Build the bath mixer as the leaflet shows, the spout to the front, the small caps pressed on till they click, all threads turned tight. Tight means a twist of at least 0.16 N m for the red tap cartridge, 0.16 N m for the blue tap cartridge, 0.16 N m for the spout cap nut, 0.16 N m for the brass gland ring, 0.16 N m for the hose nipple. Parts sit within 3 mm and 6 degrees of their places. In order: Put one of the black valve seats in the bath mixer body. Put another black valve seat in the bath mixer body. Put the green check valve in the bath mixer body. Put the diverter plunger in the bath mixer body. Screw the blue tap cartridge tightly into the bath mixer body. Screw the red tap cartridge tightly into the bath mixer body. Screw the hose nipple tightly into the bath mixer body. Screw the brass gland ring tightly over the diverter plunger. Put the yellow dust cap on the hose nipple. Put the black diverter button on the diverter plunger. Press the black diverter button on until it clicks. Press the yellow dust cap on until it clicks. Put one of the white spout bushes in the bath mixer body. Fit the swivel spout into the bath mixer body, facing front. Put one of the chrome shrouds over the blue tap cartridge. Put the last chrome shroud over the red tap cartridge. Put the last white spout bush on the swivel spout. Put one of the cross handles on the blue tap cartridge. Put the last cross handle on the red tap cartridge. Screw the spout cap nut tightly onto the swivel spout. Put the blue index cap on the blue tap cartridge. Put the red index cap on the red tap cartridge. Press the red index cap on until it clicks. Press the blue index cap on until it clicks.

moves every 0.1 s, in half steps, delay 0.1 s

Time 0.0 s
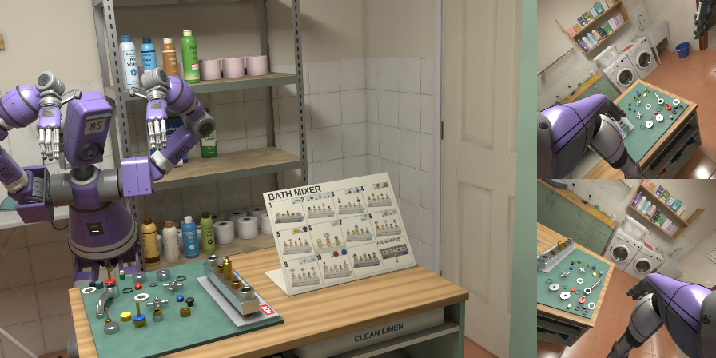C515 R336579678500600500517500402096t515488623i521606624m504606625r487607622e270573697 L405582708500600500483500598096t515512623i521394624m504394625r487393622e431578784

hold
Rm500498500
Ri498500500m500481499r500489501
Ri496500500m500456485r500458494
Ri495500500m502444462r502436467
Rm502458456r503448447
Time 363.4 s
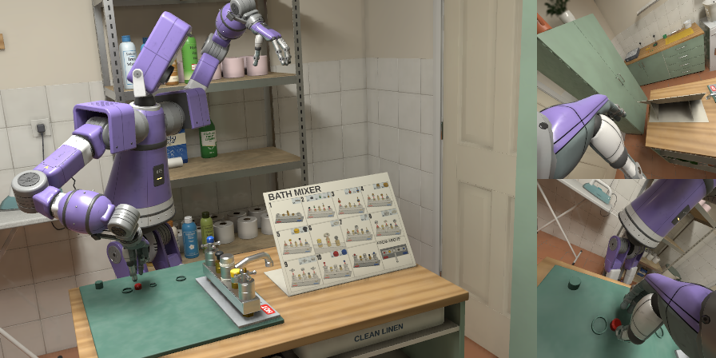C515 R395665638500600500498500600029t514525624i524569625m507569625r490540566e332598632 L500526752500600500415500553096t515512623i521394624m504394625r487393622e447513823

R499508498500494500500
R501518497498488501500
R502528499500488500500
R500534500500492500500
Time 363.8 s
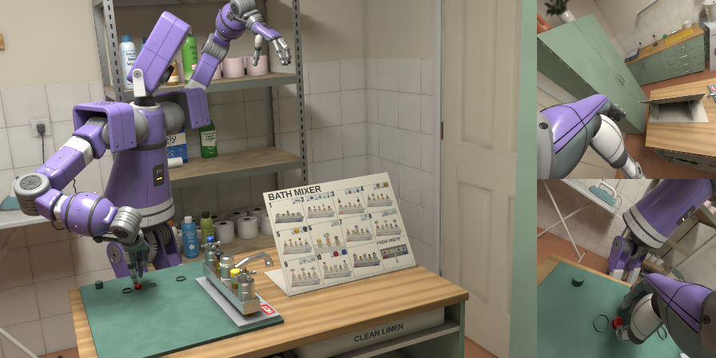C515 R395668638500600500493500600029t514525624i524569625m507569625r490540566e333600633 L500526752500600500415500553096t515512623i521394624m504394625r487393622e447513823

R500528500
R500518500t501503500i500498500m500497500
R500510500497498499500t501506500i500495500m500495500
hold
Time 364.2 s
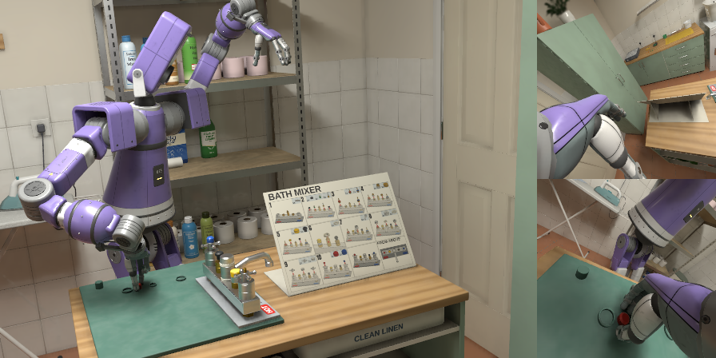C515 R395673638500600500490500600027t515526624i524568625m507567625r490540566e335604634 L500526752500600500415500553096t515512623i521394624m504394625r487393622e447513823

R500500500500500500500t500505500i500495500m500495500
Rt500504500i500495500m500495500
Rt500504500i500495500m500495500
Rt499500500i500495500m499500500
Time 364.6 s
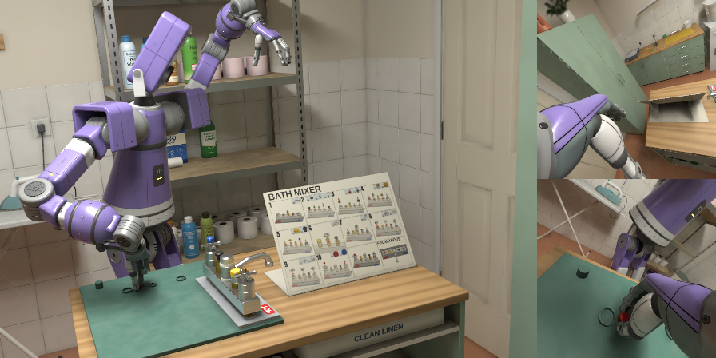C515 R395673638500600499490501599016t515531625i524562625m507562626r490540566e335604634 L500526752500600500415500553096t515512623i521394624m504394625r487393622e447513823

Rt500503499i499499500m499498499
Rt500507498i499498499m499496498r500500499
Rt501512497i499497499m500494498r500500497
Rt501510497m500495498
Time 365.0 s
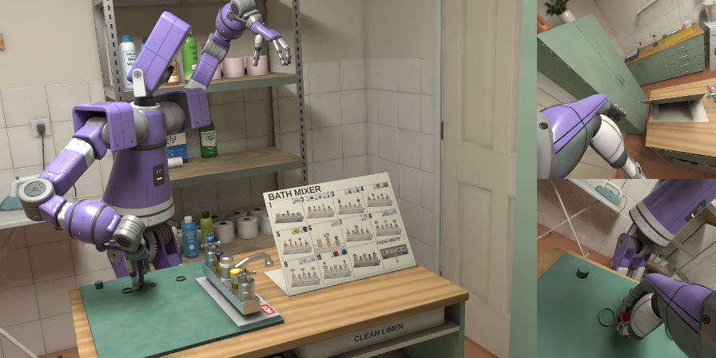C515 R395673638500600499490501599015t515531625i524561626m506561625r490540565e335604634 L500526752500600500415500553096t515512623i521394624m504394625r487393622e447513823

Ri499496499r500500497
Rr500500497
Ri499495498
R503496501500502500500t500509498r500500497
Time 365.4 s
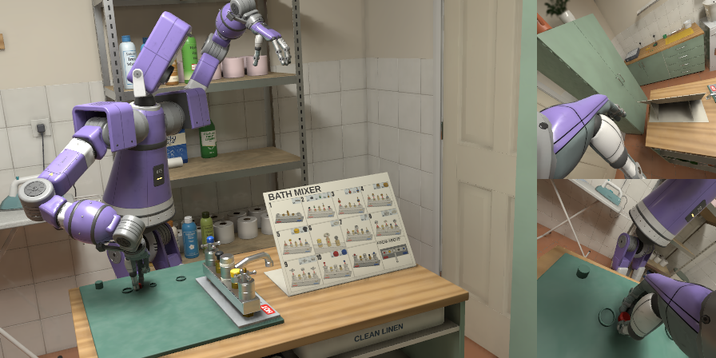C515 R395673638500600499490501599014t516533624i524561626m506561625r490540561e335604634 L500526752500600500415500553096t515512623i521394624m504394625r487393622e447513823

R504490500500504500500r500501497
R509486495500510500500
R517484490502516499500t500510497r500501498
R526482484502524499500r500501498
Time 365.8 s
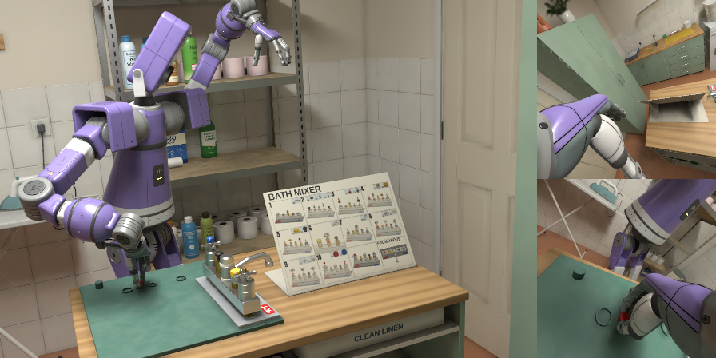C515 R396671637500600499495501600013t515532625i524560625m506561625r490541558e335604634 L500526752500600500415500553096t515512623i521394624m504394625r487393622e447513823

R531480481500530500500
R533482477500534500500t500510497m500495498r500501499
R539482476500538500500
R539482476500538500500t500511497i499495498r500501499
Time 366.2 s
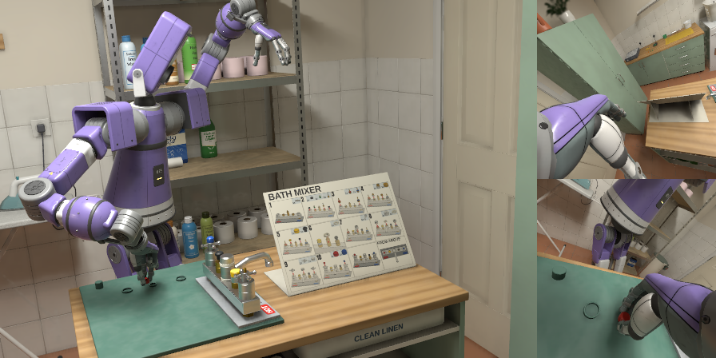C515 R403667633500600500519500598013t515533624i524560625m506561625r490542556e336604633 L500526752500600500415500553096t515512623i521394624m504394625r487393622e447513823

R538482474500538500500
R538484474500538500500m500494498
R539484476500538500500
R539484476499538498500
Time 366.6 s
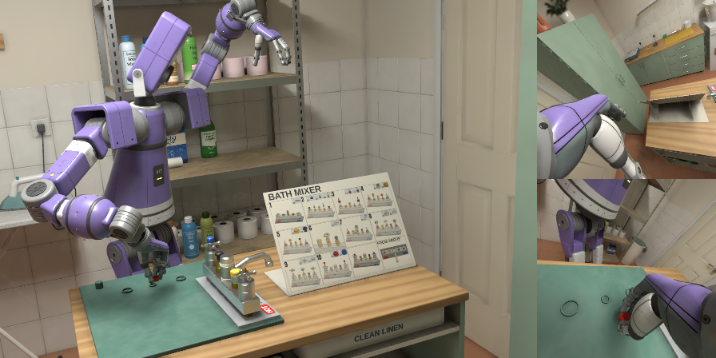C515 R412663627500600500546500589013t515533624i524560625m506561625r490543556e338605633 L500526752500600500415500553096t515512623i521394624m504394625r487393622e447513823

R536484475499538498500
R538484474500538500500
R539484476500538500500
R539484476499538498500
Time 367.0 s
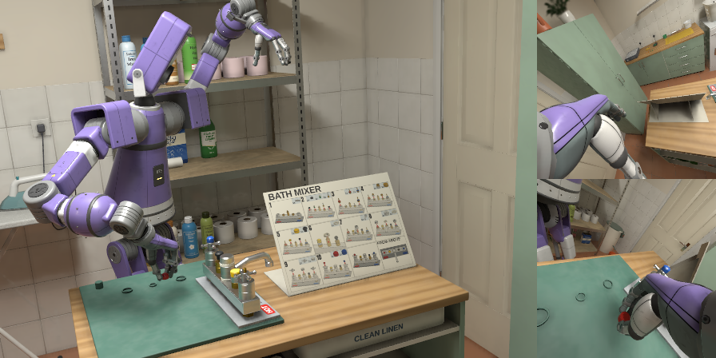C515 R420660622500600500570500572013t515533624i524560625m506561625r490543556e340606633 L500526752500600500415500553096t515512623i521394624m504394625r487393622e447513823

R539482476499538498500
R537484477500536500500
R537486477500536500500
R540484473499538498500
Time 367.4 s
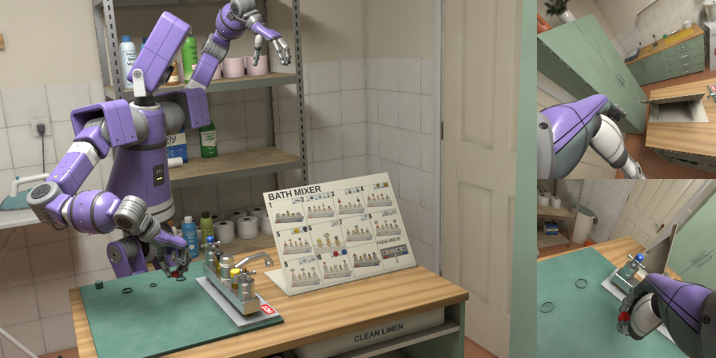C515 R429656616500600500587500549013t515533624i524560625m506561625r490543556e342607632 L500526752500600500415500553096t515512623i521394624m504394625r487393622e447513823

R538484474499538498500
R537484477500538500500
R537482477500536500500
R537484477499536498500
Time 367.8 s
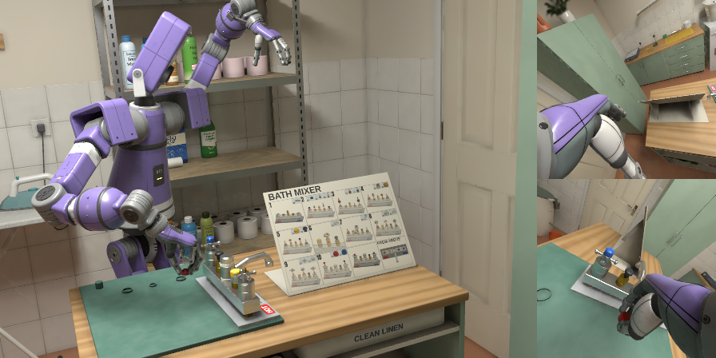C515 R437652611500600501598500522013t515533624i524560625m506561625r490543556e346608631 L500526752500600500415500553096t515512623i521394624m504394625r487393622e447513823

R539484476499538498500
R537484477498538501500
R536484475498538501500
R538484474500538500500
